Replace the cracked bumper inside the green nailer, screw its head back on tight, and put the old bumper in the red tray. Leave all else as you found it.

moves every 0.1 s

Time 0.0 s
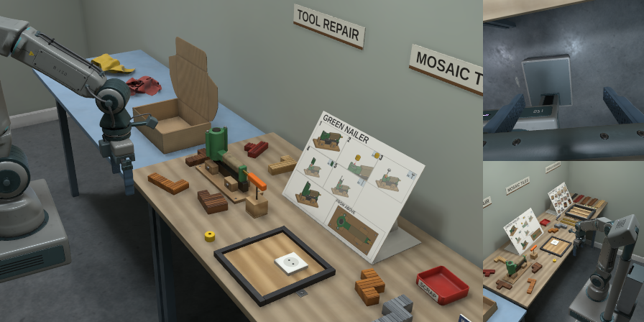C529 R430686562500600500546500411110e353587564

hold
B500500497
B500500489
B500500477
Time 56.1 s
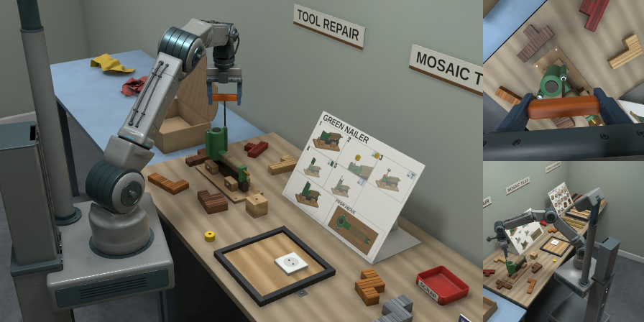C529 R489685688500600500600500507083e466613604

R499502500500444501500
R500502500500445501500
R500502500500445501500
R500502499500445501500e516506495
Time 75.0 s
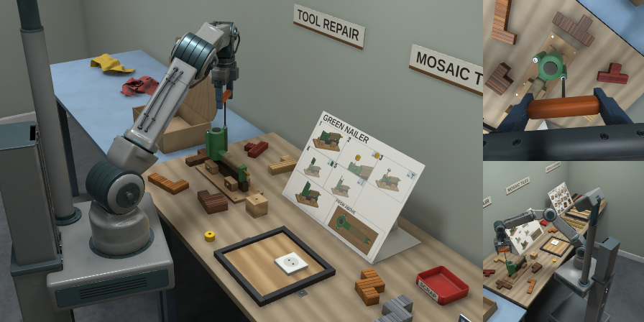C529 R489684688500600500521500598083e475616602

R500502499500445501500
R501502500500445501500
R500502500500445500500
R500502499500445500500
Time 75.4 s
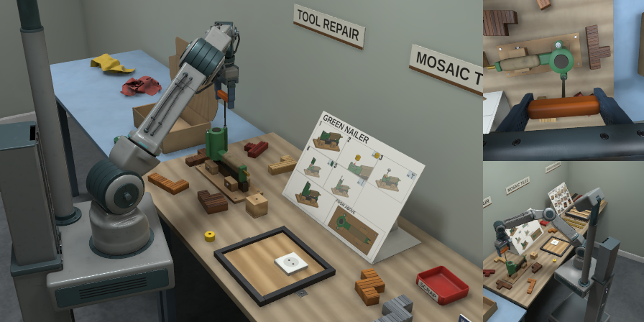C529 R489684688500600499443501582083e480620601

R501502499500449501500
R501502499499468501500
R501502500
hold
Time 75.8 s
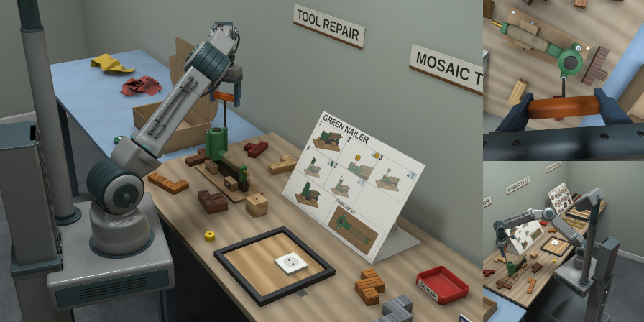C529 R489684688500600499412500547083e483622600

R500502499500499500500
hold
hold
R500498500499505500500
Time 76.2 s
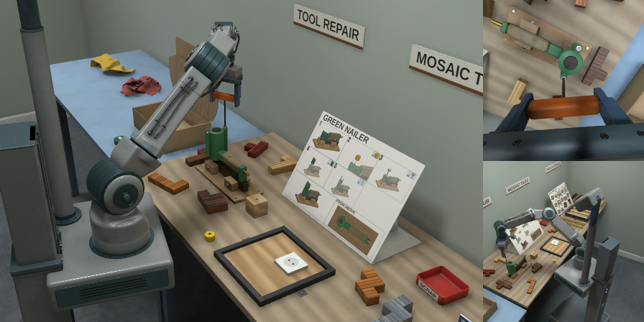C529 R489684688500600500411500546083e483621600

R500494500499513500500
R500493500500529500500
R500495500500545500500
R500497500500553499500e491493501
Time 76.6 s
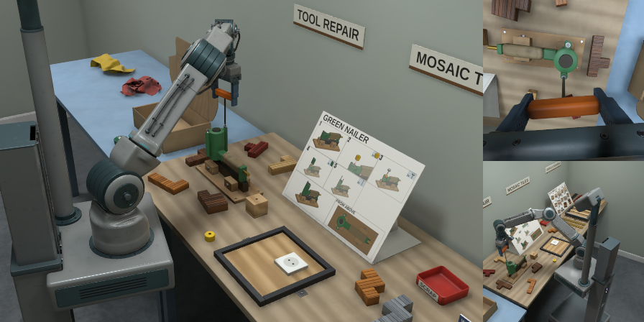C529 R489682688499600499438500578083e480620601

R499498501500555499500
R500498500500555500500
R500498500500555500500
R500498500500555499500
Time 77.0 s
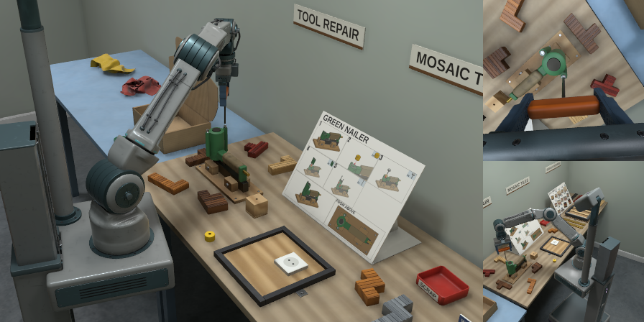C529 R489681688499600500516501599083e476617601

R499497500500555499500
R500498500500555500500
R500498501500555500500
R500498501500555500500
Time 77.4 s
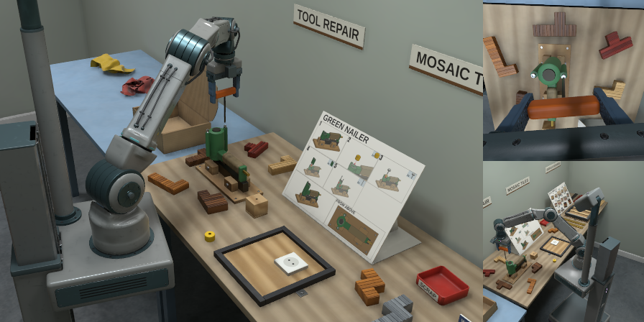C529 R489681688499600500584501555083e470614603

R500498500500555499500
R501498499500555499500
R502499496500552500500
R507501481500537500500
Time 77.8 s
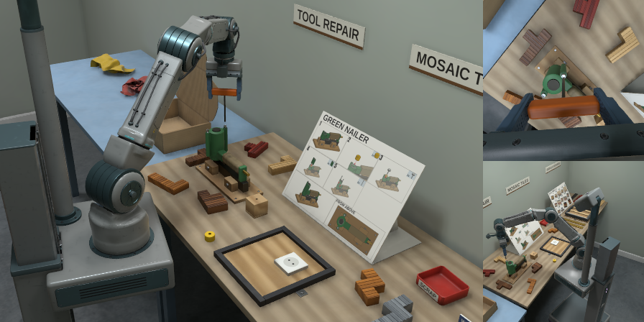C529 R489680688500600500597500477083e465612604

R513504464500521500500
R517508453500515500500
R519513451500514500500
R518516451500513500500
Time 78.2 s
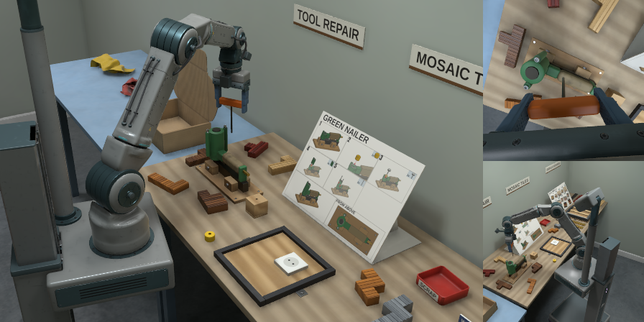C529 R496684670500600501587500451083e464603591

R518517451500513500500
R518517451500513500500
R518517451499513500500
R518518452499514500500
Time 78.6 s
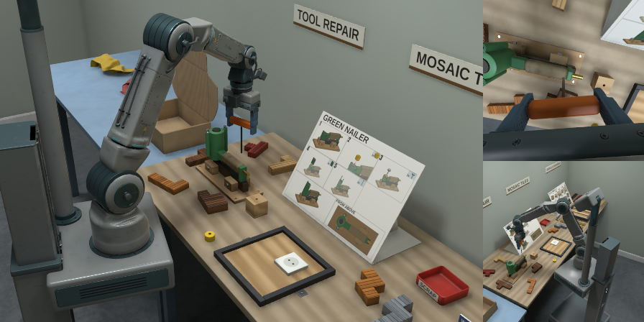C529 R505692649500600501576500435083e462598580

R518519452500514500500
R517522454500513500500
R517524456500513500500
R515524461500512500500
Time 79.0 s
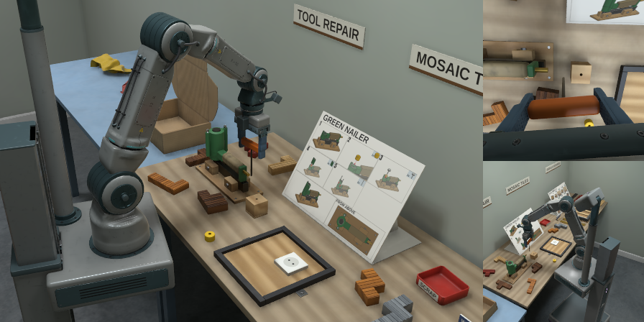C529 R513701629500600501561500420083e463596574

R511521468500510500500
R506512482
R502504495499502500500
hold
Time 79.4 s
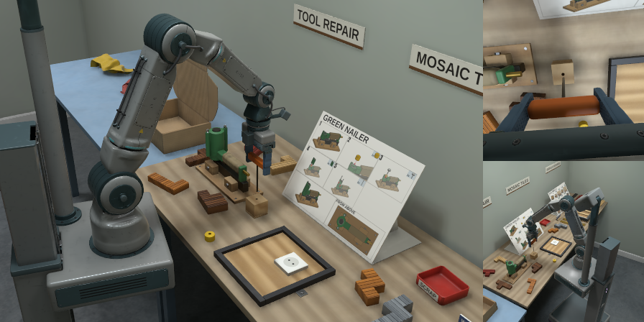C529 R516707620500600500553500415083e464596572

hold
R499510500
R499520501
R500519501
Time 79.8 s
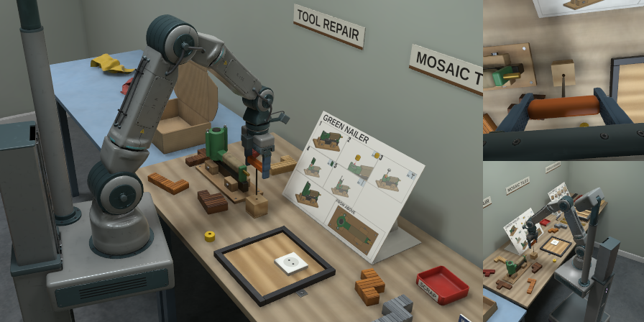C529 R516711621500600500553500415083e466597574

R500513500
hold
R500502500e503501498
Re502501497
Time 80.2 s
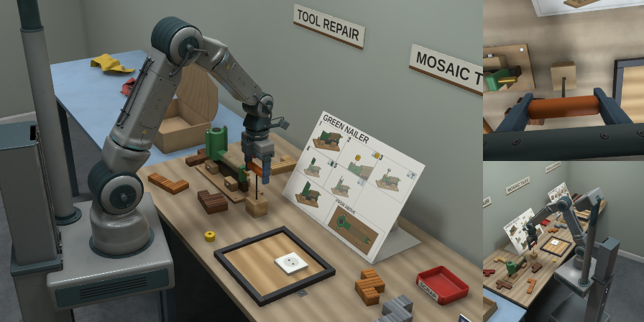C529 R516715621500600500553500415083e468599575

hold
R500502500
R500513500
R500525500
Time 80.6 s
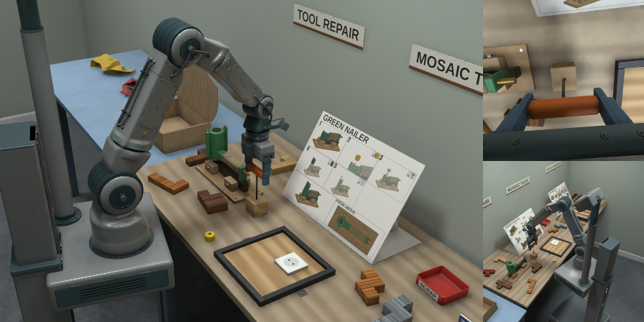C529 R516717621500600500553500415083e470600575

R500524500
R500515500500500500527
R499507499
hold
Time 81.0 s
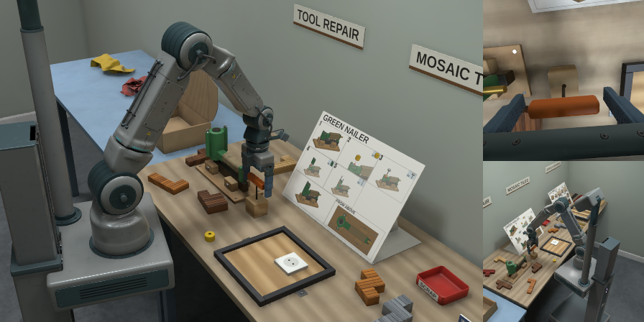C529 R516725621500600500553500415110e473602578

R500500500
hold
hold
hold
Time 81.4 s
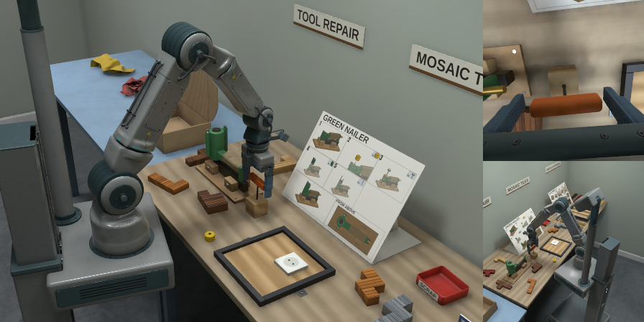C529 R516725621500600500553500415110e473602578

hold
R500481500
R499463502500500500496
R492461514
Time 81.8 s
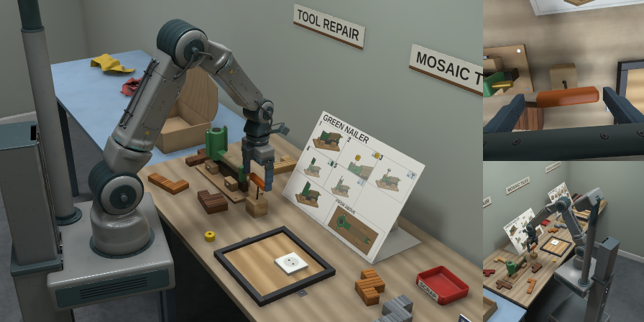C529 R516717621500600500553500415106e469599575

R486471528500500500496
R482481539
R479487543499500500497
R477490544
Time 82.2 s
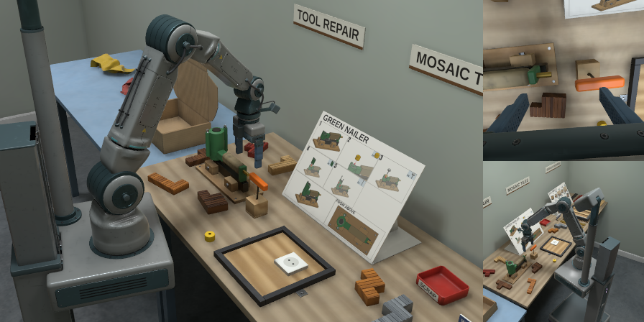C529 R508707636500600499553499415099e464598579

R477491545500500500496
R478491545
R478492544501500500496
R478494545
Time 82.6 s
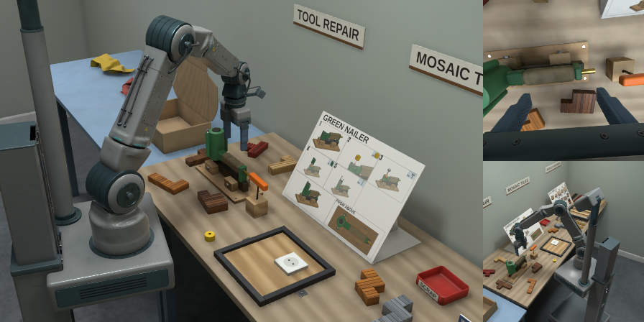C529 R498703655500600500553499415091e463601588

R477496545500500500497
R477498545
R478500544501500500497
R480500540
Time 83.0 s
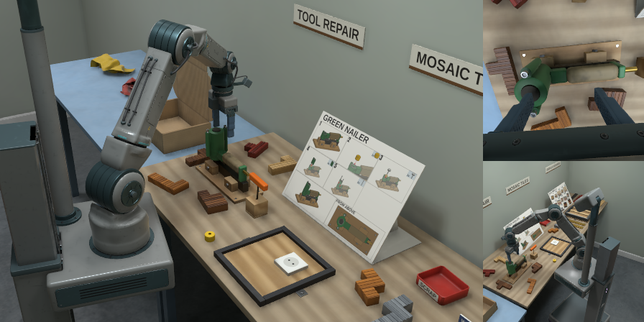C529 R487702675500600500552500415085e461607599

R483500533
R490500519
R497500506
hold
